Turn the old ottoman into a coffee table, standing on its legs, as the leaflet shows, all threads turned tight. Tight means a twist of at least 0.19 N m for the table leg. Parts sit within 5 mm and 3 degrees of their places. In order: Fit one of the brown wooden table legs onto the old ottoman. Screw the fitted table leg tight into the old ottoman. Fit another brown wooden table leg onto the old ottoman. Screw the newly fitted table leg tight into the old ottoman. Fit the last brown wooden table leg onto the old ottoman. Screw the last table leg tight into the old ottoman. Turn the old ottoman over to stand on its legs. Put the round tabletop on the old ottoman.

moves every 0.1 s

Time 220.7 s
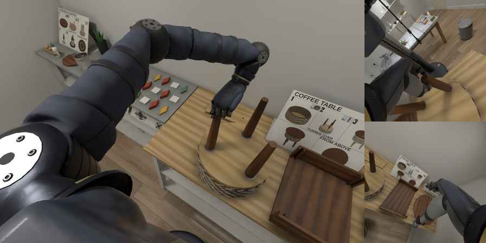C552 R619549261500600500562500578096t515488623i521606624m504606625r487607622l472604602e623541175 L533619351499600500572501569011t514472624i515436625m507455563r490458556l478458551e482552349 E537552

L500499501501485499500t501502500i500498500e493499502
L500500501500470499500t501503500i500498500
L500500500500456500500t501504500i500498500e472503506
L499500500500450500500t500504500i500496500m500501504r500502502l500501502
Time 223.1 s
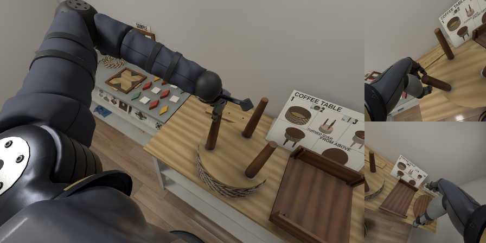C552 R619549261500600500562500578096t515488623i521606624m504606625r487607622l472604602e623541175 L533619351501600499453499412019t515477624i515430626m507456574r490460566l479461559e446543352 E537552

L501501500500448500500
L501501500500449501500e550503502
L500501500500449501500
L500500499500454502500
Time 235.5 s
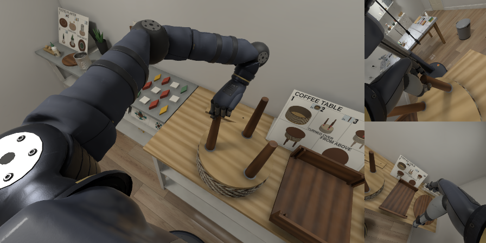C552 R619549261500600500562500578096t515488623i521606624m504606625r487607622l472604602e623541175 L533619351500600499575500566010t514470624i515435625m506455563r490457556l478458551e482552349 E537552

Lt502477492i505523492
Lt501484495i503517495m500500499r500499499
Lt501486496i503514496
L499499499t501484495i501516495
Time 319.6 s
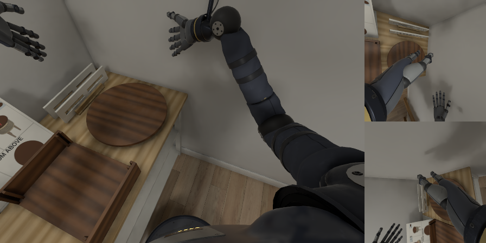C555 R482573386401509510513564576049t568587587i534646594m506657598r477648593l451624581e567604314 L411556368580520556545417466048t569413586i534355595m506343598r477353594l451376582e378571268 E483555

R495555514494497494500 L483558504500502503500
R496556515494497494500 L483560504500502503500
R496556515494498494500 L483560504500502503500
R496556515494498493500 L483560504499501503500e502519488
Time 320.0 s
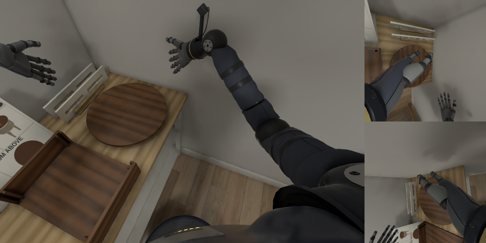C555 R480598392402518505516569570049t568587587i534646594m506657598r477648593l451624581e565607311 L404582370581523554547419464048t569413586i534355595m506343598r477353594l451376582e377582262 E483555

R496556515494497493500 L483560504499501503500e503516490
R496553515494497494500 L483560504500501504500
R496550513494498494500 L484560504500502504500
R497543512495499494500 L484558504500502503500
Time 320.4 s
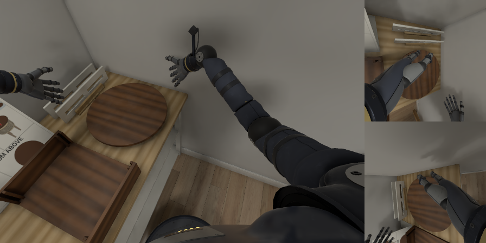C555 R479621398404526498519574564049t568587587i534646594m506657598r477648593l451624581e560607312 L397608372581528551550422463048t569413586i534355595m506343598r477353594l451376582e380590259 E483555

R497537510496499495500 L484555504500501503500
R498529508497499496500 L486548503500500503500
R499521506498499497500 L489541503500500502500
R499512503 L491531502500501502500
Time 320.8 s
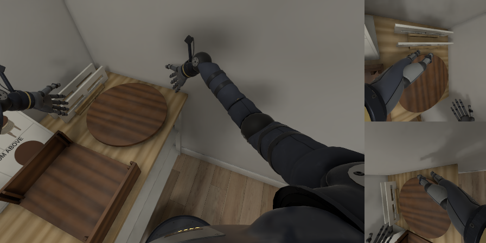C555 R478633401405531495521576562049t568587587i534646594m506657598r477648593l451624581e555605315 L391628374581530550552424461048t569413586i534355595m506343598r477353594l451376582e385595261 E483555

L494523501
L497513501
L499505500
hold
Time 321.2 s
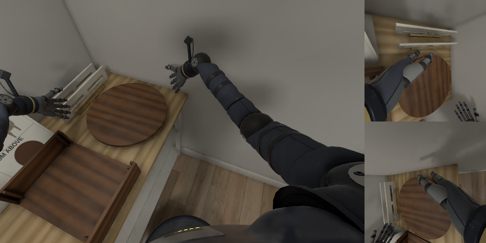C555 R478633401405531495522576562049t568587587i534646594m506657598r477648593l451624581e554605315 L390633374581531549552424461048t569413586i534355595m506343598r477353594l451376582e387596263 E483555

hold
R499507499 L501507500
R498516498 L502515501499500501500
R496524498 L503523501
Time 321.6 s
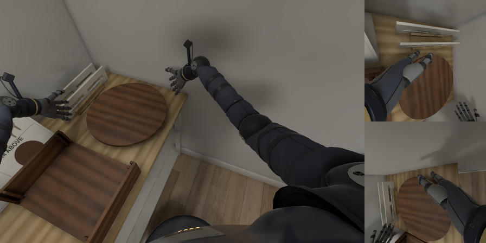C555 R477638401405531495522576562049t568587587i534646594m506657598r477648593l451624581e553606314 L390637374581532549553424462048t569413586i534355595m506343598r477353594l451376582e388597263 E483555

R494528498 L504528502
R493531497499500499500 L505531502
R493531496 L507530502
R491525496500501500500 L509526502
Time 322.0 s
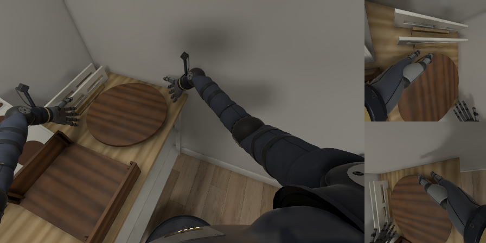C555 R474651399405532495522576561049t568587587i534646594m506657598r477648593l451624581e548607313 L393650375581532549553424462049t569413586i534355595m506343598r477353594l451376582e393600266 E483555

R490520496 L510520503
R490513496 L511512504
R490507497 L511507504
R490502497 L510503503
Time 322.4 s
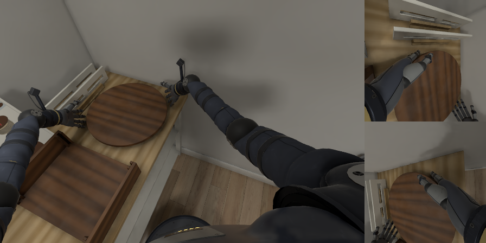C555 R470655398405531496522576561049t568587587i534646594m506657598r477648593l451624581e544608312 L397655376581532549553424462049t569413586i534355595m506343598r477353594l451376582e397601269 E483555

R491500497 L509501502
R491500497 L509500503
R490500497 L510500503
R490500497 L510500503e499500500
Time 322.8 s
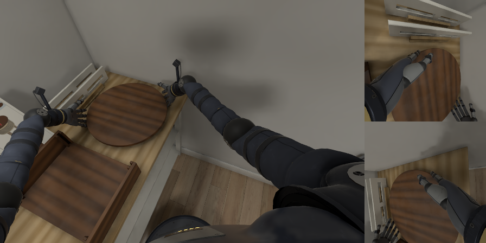C555 R466656397405532496523576561049t568587587i534646594m506657597r477650591l451624581e542607312 L401656377581532549554425462049t569413586i534355595m506342597r477351591l451376581e398602269 E483555

R489500496 L511500503
R487499495r500497504 L513499504r500502503
R485499494r500496506l500499502 L516499505r500503505
R484499494m499497503r500494508e494498501 L517499505m500503504r500505507
